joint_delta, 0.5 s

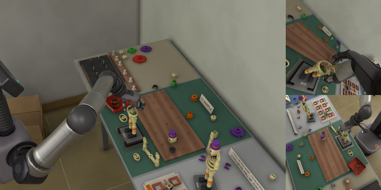R joints 141 19 48 93 -81 -69 88, 554 -62 166, 0 -2 -100, 89 -45 1, 49, tips 12 8 105, 20 70 105, 5 70 105, -8 34 54. Torso joints 617. Base. Camera -61 -1037 1245, 43 62 -66, 83 -56 1

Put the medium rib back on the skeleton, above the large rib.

R522463558371567419388493t501506499i500497500m500497499r500499501 B500500500
